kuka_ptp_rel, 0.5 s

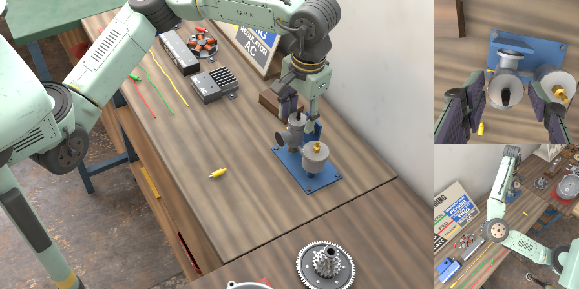R joints -15 116 79 87 -116 -101 -75, 655 -284 979, 0 0 -100, -3 -100 0, 51. Torso joints 559. Base. Camera 93 -710 1710, 40 50 -77, 77 -64 -2

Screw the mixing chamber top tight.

PTP_REL {A1 -0.13, A2 0.49, A3 0.48, A4 0.10, A5 -0.55, A6 0.48, A7 -53.47}
SET_torso({t1 0.9})
